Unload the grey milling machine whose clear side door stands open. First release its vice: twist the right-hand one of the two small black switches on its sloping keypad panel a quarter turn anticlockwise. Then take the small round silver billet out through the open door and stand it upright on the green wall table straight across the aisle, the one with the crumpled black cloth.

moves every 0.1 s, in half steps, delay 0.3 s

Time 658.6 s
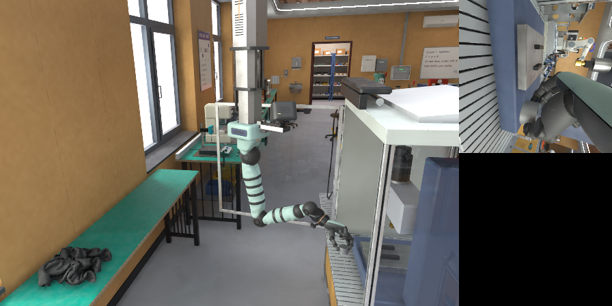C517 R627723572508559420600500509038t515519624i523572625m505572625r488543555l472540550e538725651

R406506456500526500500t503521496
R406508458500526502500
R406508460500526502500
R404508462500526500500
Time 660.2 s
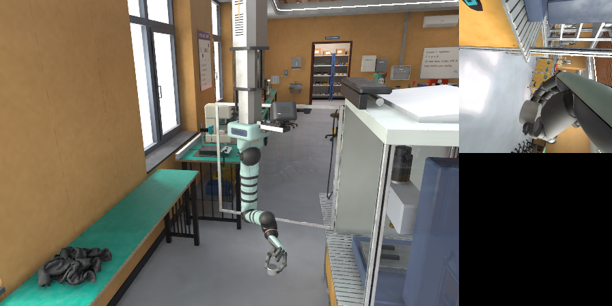C517 R539728546453561437580500440038t515519625i523572625m505572625r488543555l472540550e522726665

R395506509500526500500
R397506513500526500500
R399506516500526502500
R399504520500526502500
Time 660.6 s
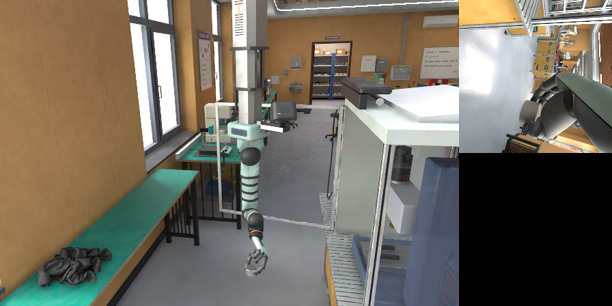C517 R516729547442562447567500426038t515519625i523572625m505572625r488543555l472540550e523726668

R399504524500528500500
R399506528500528500500
R400506532500526502500
R402504536500526502500
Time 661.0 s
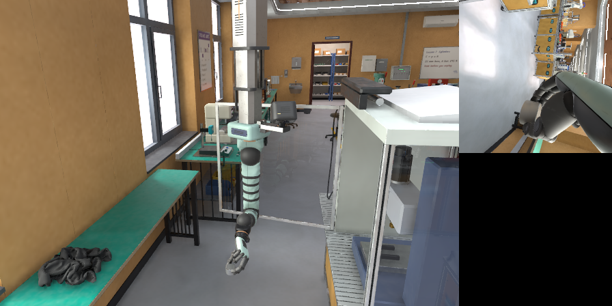C517 R493731551433562459552500414038t515519625i523572625m505572625r488543555l472540550e526726670

R404506538500528502500
R406506540500528502500
R406504544500526502500t500521495
R408504548500526500500
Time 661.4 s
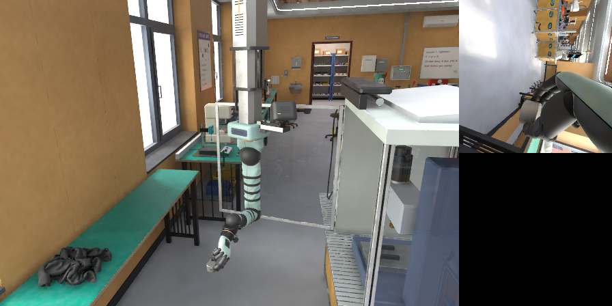C517 R471732559426562474533500406038t515519625i523572625m505572625r488543555l472540550e528726669

R410506550500526500500
R412506552500526502500
R412504554500526502500
R413504556500526502500
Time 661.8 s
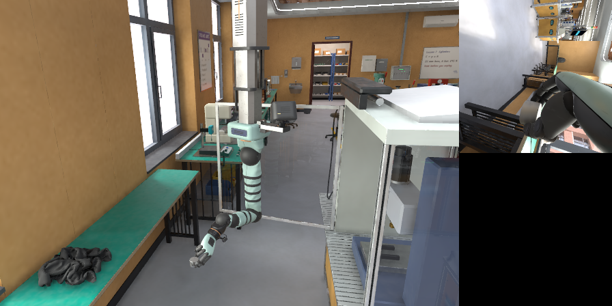C517 R450733569422561489514500401038t514520625i523572625m505572625r488543555l472540550e528726666

R415504560500526502500
R419506564502526500500
R421504565502526500500
R423504567500524502500
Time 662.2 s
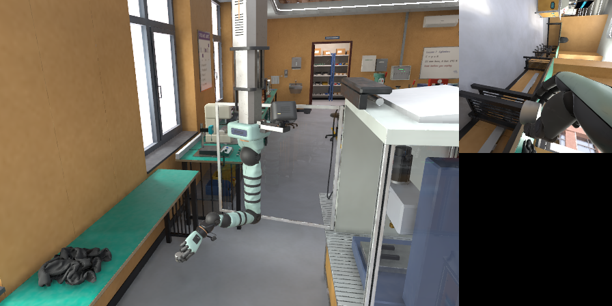C517 R431735582421561504494499400038t514520625i523572625m505572625r488543555l472540550e527726663

R423504571500522502500
R425504573500522502500
R427502573500524502500t503520495
R431504575502522500500
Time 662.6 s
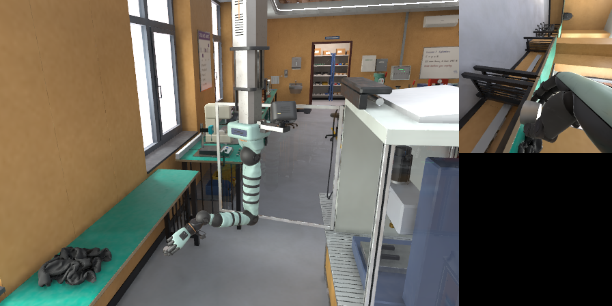C517 R413736597423560519476500403038t514520625i523572625m505572625r488543555l472540550e523726659

R431504577502520500500
R431504577500520500500
R432506577500520502500
R432506579500520502500
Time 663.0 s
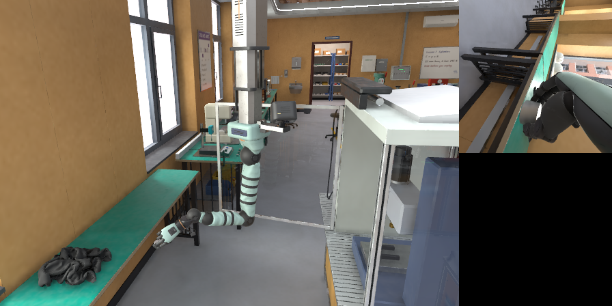C517 R397737614427560532460500408038t515519624i523572625m505572625r488543555l472540550e517726656

R432506579502520500500
R432508579502518500500
R432510577500516502500
R432512579500516502500
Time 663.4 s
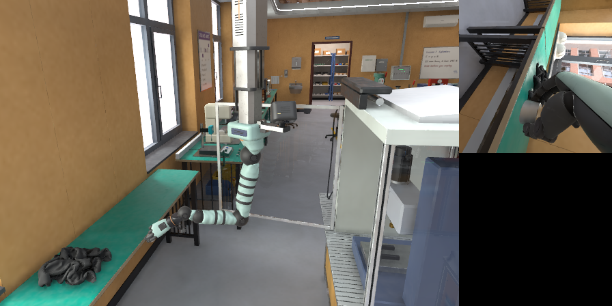C517 R382738632432560543446500416038t515519624i523572625m505572625r488543555l472540550e509725655

R431512577502516500500
R431512575502516500500
R431514575500516502500
R429516575500514502500
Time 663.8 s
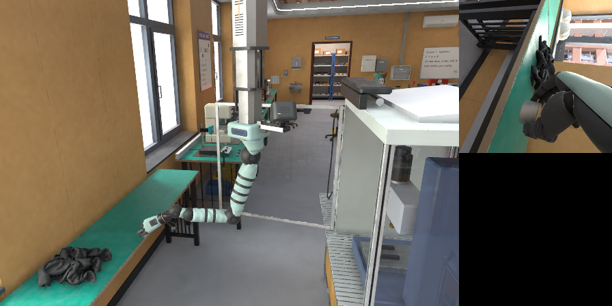C517 R367741650438559551436500423038t515519624i523572625m505572625r488543555l472540550e497722655

R427518573502514500500
R429518569502512500500
R435518561500510502500
R443516556500510502500
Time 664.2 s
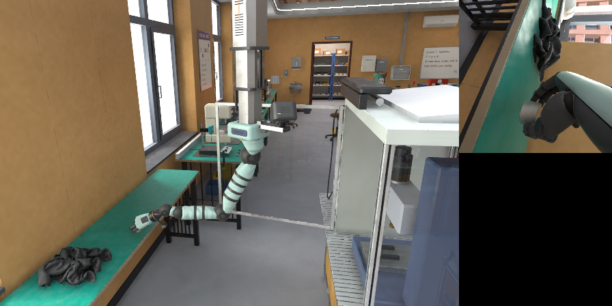C517 R352744667444559559428500431038t515519624i523572625m505572625r488543555l472540550e483717658

R452514546500508500500
R467508529500504500500
R485502511
R500502500
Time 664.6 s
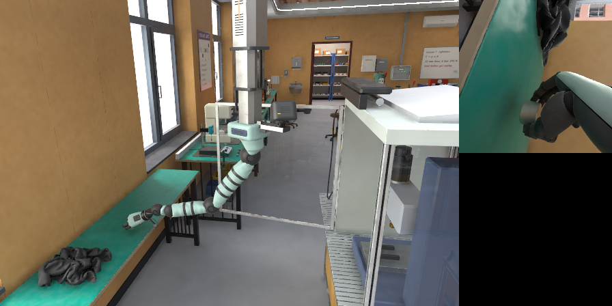C517 R338748681449558564422500437038t515519624i523572625m505572625r488543555l472540550e468707662

hold
hold
R492506506502502500500
R483514511
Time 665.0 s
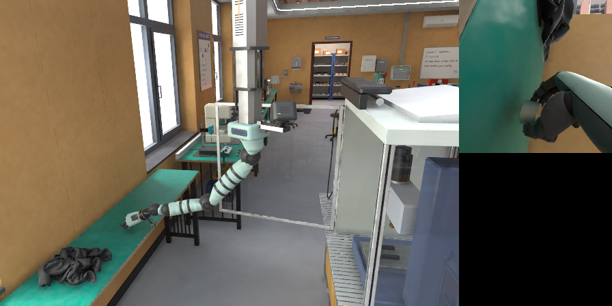C517 R335749683450558564421500438038t515519624i523572625m505572625r488543555l472540550e462703663

R481514513
R485514511500500502500
R492518508
R494516506
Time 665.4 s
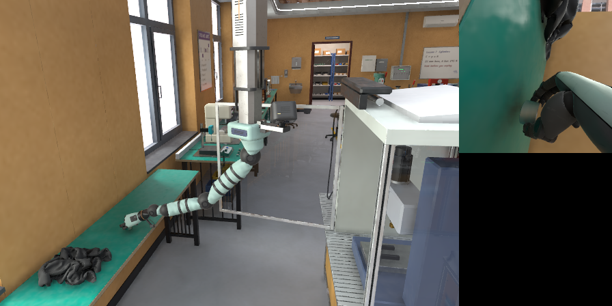C517 R333751685450557565421500439038t515519624i523572625m505572625r488543555l472540550e460701663

R496512504
R498512502
R498510502
R498506502t501520496
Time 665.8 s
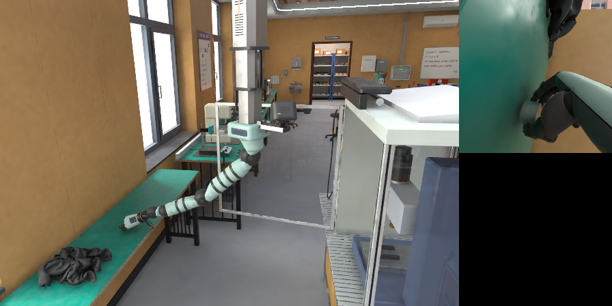C517 R331755687450557565421500439038t515519624i523572625m505572625r488543555l472540550e455696665

hold
hold
Rt501516497i499492499m500492498
Rt500505499i500497499m500497499
